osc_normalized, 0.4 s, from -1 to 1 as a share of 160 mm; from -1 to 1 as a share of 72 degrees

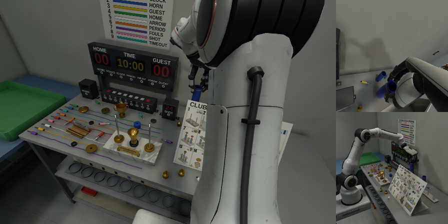R 725 99 261, 0 0 -100, 68 -73 0, 33, tips 22 38 176, 34 92 178, 8 93 178, -14 59 81, -31 59 73. Base. Camera 21 93 634, 77 16 -62, 27 -96 8

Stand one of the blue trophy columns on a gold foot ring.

[-0.138, 0.212, 0.438, 0.001, -0.002, 0.021, 0.73, 0.000, 0.000, 0.000, 0.000, 0.000, 0.000, 0.000, 0.000, 0.000, -0.001, 0.008, -0.005, 0.000, 0.000, 0.000, 0.000, 0.000, 0.000]
